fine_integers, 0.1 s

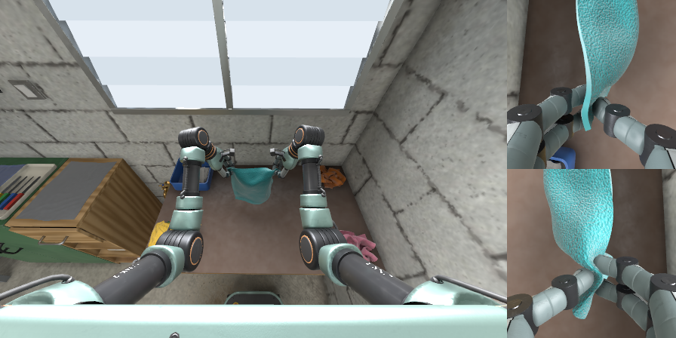R 588 -100 297, 18 31 -93, 98 -3 18, 0, tips 0 -7 142, 12 9 145, -12 9 144. L 589 100 297, 20 -37 -91, -98 -3 -20, 0, tips 0 8 146, 12 -7 148, -12 -5 147. Base. Head 0 50. Camera 132 0 858, 64 0 -77, 0 -100 0
58775,-10026,29680,-21260,-21188,-5330,0,0,-676,14176,1151,935,14496,-1152,937,14449,58900,10009,29709,20831,-20936,6211,0,0,838,14588,1151,-710,14791,-1151,-533,14702,0,0,0,9,8737

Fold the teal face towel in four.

58707,-10520,29675,-21268,-21195,-5345,0,0,1456,12885,1152,-970,13457,-1151,-965,13555,58932,10417,29702,20834,-20938,6213,0,0,-2445,12370,1151,2036,13209,-1152,2009,13187,6,-6,2,9,8723
